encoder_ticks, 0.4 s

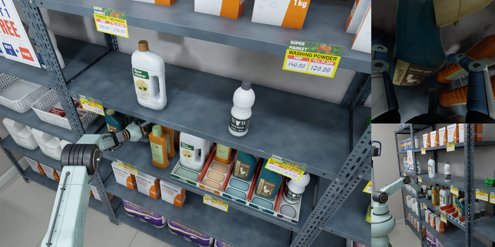R joints -25 62 68 67 -46 42, 786 201 108, 90 -29 -31, -29 -96 3, 106, tips 0 -100 138, 36 21 146, -36 20 147. Torso joints 313. Base. Camera -39 -378 1071, 66 30 -69, 41 -91 0
1758,2750,2821,2816,1529,2530,106,0,-100,138,36,21,146,-36,20,147,313,0,0,2048

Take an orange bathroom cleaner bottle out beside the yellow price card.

1743,2716,2900,2792,1500,2580,105,0,-99,138,36,21,146,-36,21,147,313,0,0,2048
